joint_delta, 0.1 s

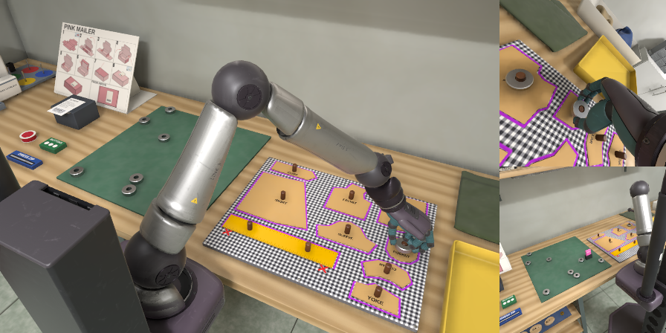R joints 27 36 -21 94 -29 27 67, 439 -431 41, 0 0 -100, 10 -100 0, 33, tips 14 21 124, 24 69 125, 6 70 125, -10 43 56, -22 42 51. Torso joints 562. Base. Camera -260 -371 746, 70 36 -61, 45 -89 -1

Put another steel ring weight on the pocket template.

R496509496503498490507485t501522495i499490498m501489496r500500500l500500500 B500500500
